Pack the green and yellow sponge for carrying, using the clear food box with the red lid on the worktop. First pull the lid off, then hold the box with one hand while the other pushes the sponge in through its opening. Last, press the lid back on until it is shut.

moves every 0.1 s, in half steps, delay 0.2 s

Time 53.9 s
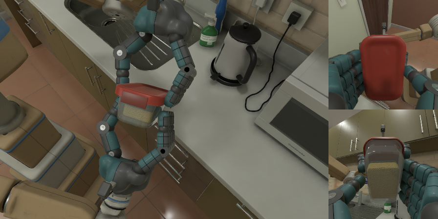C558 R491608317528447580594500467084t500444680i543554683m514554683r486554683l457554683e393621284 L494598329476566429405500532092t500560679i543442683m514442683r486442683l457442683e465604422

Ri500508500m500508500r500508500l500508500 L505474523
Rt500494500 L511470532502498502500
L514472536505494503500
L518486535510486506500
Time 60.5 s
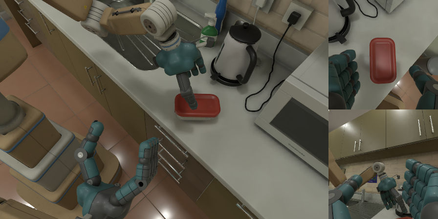C558 R480613303528447580594500467100t500436680i543561683m514561683r486561683l457561683e385625277 L526651374541591490496491400123t500576680i543427684m514427684r486427684l457427684e442626428

hold
hold
hold
hold
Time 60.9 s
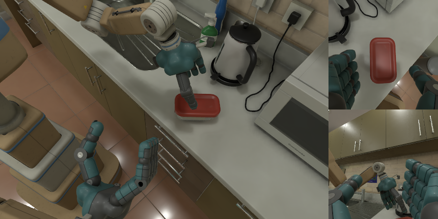C558 R480613303528447580594500467100t500436680i543561683m514561683r486561683l457561683e385625277 L526651374541591490496491400124t500576680i543427684m514427684r486427684l457427684e442626428

hold
hold
hold
hold
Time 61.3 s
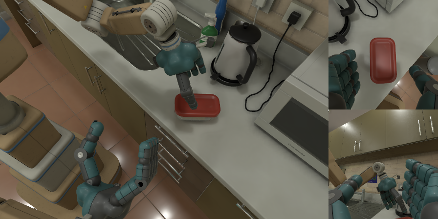C558 R480613303528447580594500467100t500436680i543561683m514561683r486561683l457561683e385625277 L526651374541591490496491400124t500576680i543427684m514427684r486427684l457427684e442626428

hold
hold
hold
hold
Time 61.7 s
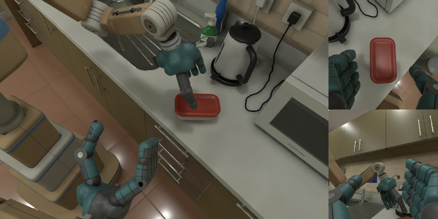C558 R480613303528447580594500467100t500436680i543561683m514561683r486561683l457561683e385625277 L526651374541591490496491400124t500576680i543427684m514427684r486427684l457427684e442626428

done
